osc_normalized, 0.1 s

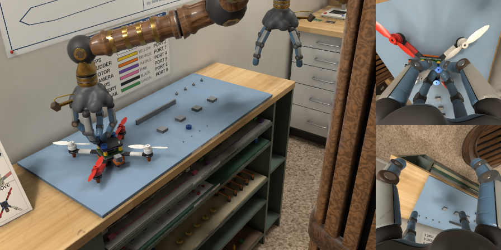R 602 -354 1061, 0 0 -100, 0 100 0, 195, tips 0 -110 179, 109 0 179, 0 109 179, -109 0 179. L 626 388 955, 0 0 -100, 61 79 0, 16, tips 0 18 178, 17 0 179, 0 -18 179, -18 0 178. Base. Camera -449 736 1598, 73 -47 -49, -55 -83 -3

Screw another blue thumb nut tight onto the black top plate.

[0.000, 0.000, 0.000, 0.000, 0.000, 0.000, -1.00, 0.000, 0.000, 0.000, 0.000, 0.000, 0.000, 0.000, 0.000, 0.000, 0.000, 0.000, 0.000, -0.002, 0.002, -0.001, 0.001, 0.001, -0.294, 0.99, 0.000, 0.007, 0.004, 0.012, 0.002, 0.007, 0.000, -0.008, 0.006, -0.012, 0.001, 0.007, 0.000, 0.000, 0.000]
